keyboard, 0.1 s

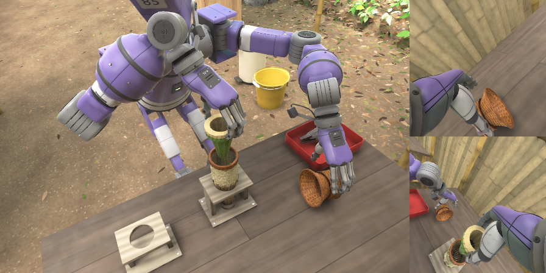R -3 419 460, 0 100 0, 77 0 -64, 67, tips 16 6 125, 21 87 125, 4 89 125, -13 83 122. L 268 641 464, 0 100 0, -24 0 97, 96, tips 15 12 123, 21 -106 124, 4 -106 126, -13 -107 122. Base. Camera 1537, -7 71 70, 99 10 0

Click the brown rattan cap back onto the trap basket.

R> f15 x15 middle 1 -1 -1 L> f10 x1
